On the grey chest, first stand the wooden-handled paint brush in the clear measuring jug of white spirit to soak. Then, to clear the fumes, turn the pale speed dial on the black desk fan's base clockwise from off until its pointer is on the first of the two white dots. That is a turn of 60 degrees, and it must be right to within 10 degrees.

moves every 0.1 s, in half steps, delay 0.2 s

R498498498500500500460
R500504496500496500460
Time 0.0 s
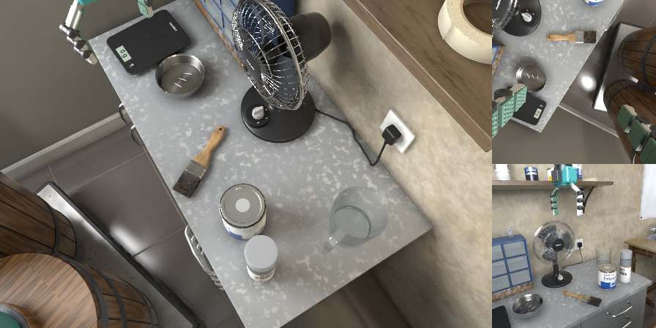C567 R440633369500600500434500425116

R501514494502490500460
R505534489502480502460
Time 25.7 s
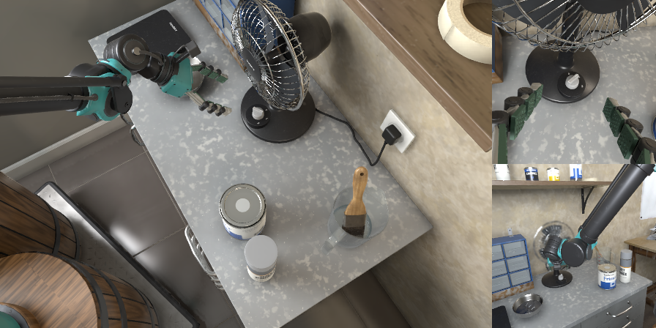C567 R478708388571570507510500401085

hold
hold
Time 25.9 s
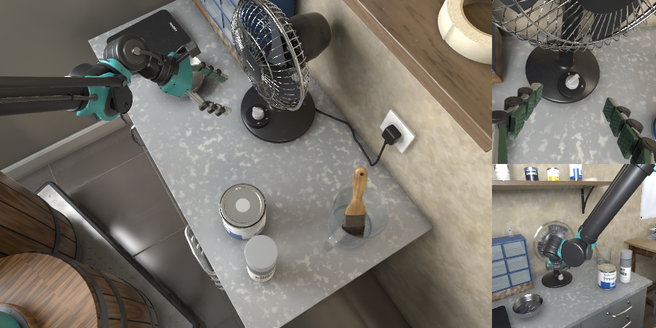C567 R478708388571570507510500401085

hold
hold
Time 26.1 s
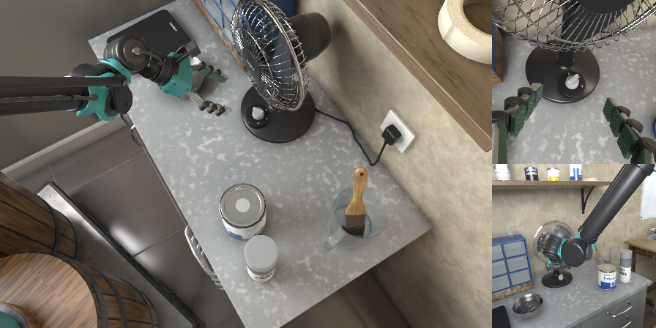C567 R478708388571570507510500401085

hold
hold
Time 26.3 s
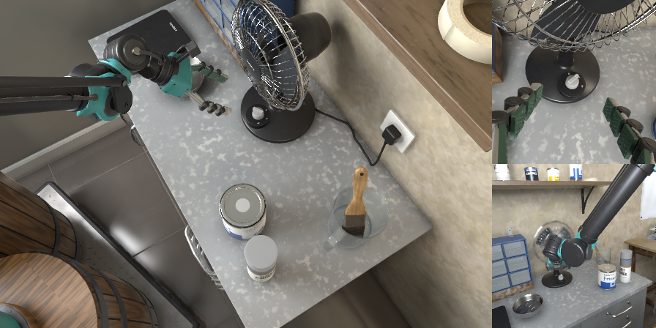C567 R478708388571570507510500401085

hold
hold
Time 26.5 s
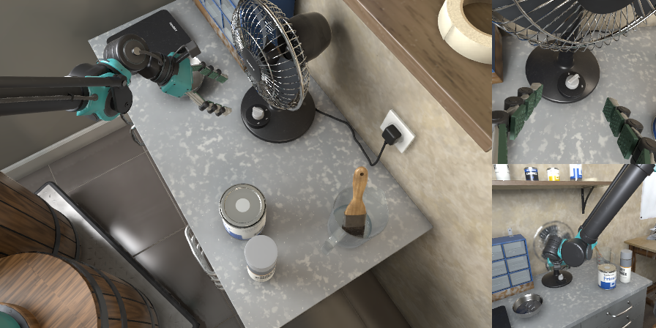C567 R478708388571570507510500401085

hold
hold
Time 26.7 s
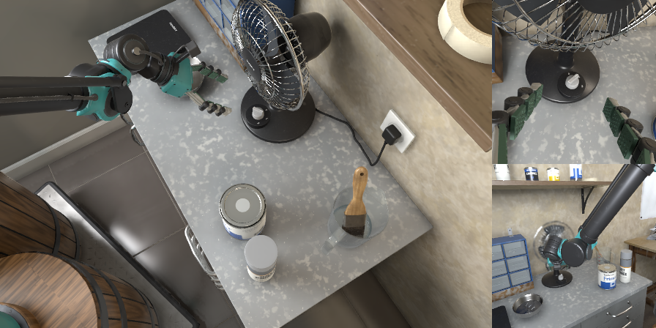C567 R478708388571570507510500401085

hold
hold
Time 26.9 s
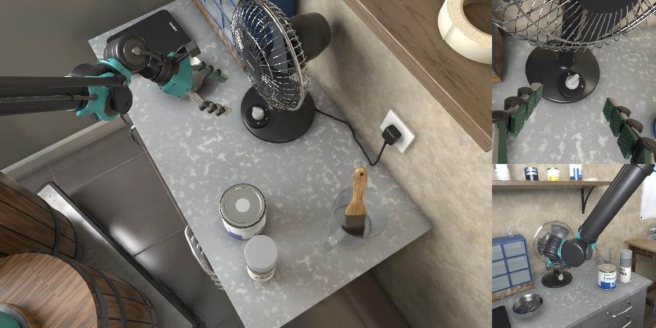C567 R478708388571570507510500401085

hold
hold
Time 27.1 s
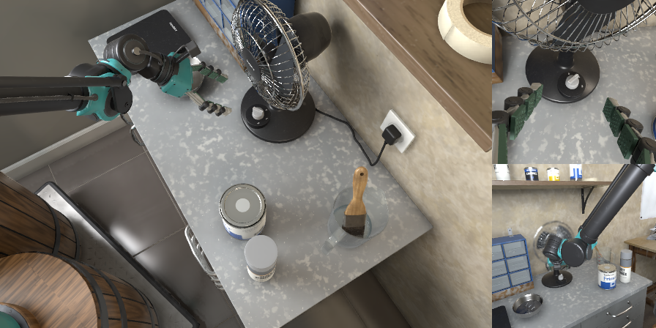C567 R478708388571570507510500401085

done
